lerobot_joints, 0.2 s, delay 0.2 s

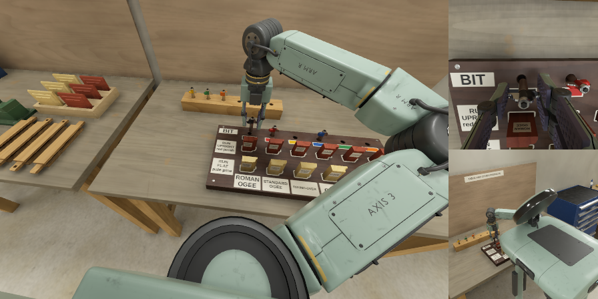R joints 60 108 -77 110 -70 97 52, 669 -18 86, 1 -3 -100, 2 -100 3, 36. Torso joints 608. Base. Head 9 52. Camera 231 11 471, 61 9 -78, 15 -99 0
{"j1.pos": 59.7, "j2.pos": 107.9, "j3.pos": -77.1, "j4.pos": 109.9, "j5.pos": -70.3, "j6.pos": 96.8, "j7.pos": 52.0, "grip.pos": 30, "t1.pos": 608.2, "forward.pos": 0.0, "left.pos": 0.0, "turn_left.pos": 0.0, "pan.pos": 8.6, "tilt.pos": 51.6}

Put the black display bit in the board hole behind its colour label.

{"j1.pos": 59.7, "j2.pos": 107.5, "j3.pos": -77.5, "j4.pos": 110.2, "j5.pos": -70.6, "j6.pos": 96.4, "j7.pos": 52.1, "grip.pos": 0, "t1.pos": 608.3, "forward.pos": 0.0, "left.pos": 0.0, "turn_left.pos": 0.0, "pan.pos": 8.6, "tilt.pos": 51.5}
